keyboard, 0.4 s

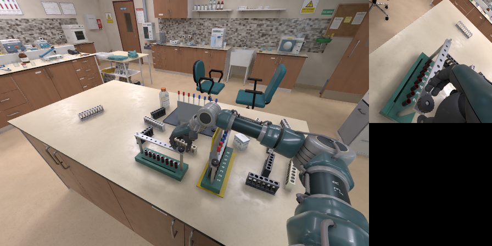R -16 472 469, 0 100 0, -91 0 42, 42, tips 15 18 125, 24 75 125, 6 75 126, -10 41 64, -22 39 59. Base. Head -29 35. Camera 657, 0 58 81, 100 0 0

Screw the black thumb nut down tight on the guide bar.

> s1 x4 thumb 0 4 0 index 0 -3 0 middle 0 -3 0 ring 0 0 1
